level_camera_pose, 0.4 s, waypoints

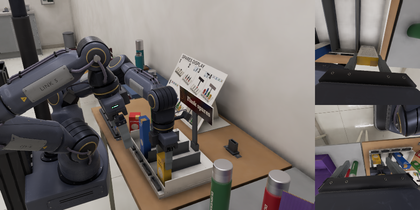R -108 374 628, 19 98 9, -40 0 92, 110. L 6 555 742, 0 100 -1, 39 -1 -92, 57. Base. Camera 667, -1 43 90, 100 3 0
R473593407519598509460500592110 L502639435500600499539499408057 B500500500

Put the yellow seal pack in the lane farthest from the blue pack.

R473593407519598508460500592110 L501640435500600500539500408055
